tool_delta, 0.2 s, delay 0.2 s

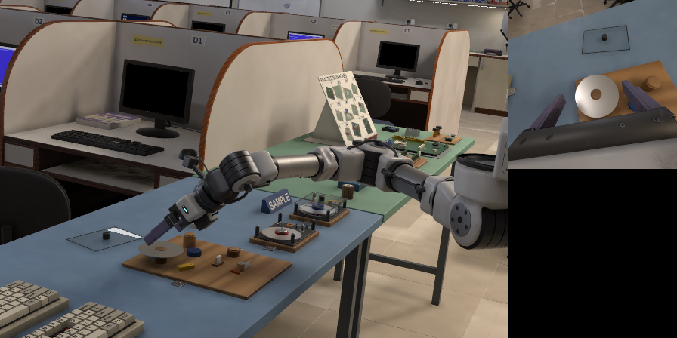R -141 500 1477, -64 71 31, 44 1 90, 105. Camera 578, 2 23 97, 100 -8 0

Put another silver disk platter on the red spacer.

R497502509500500500500
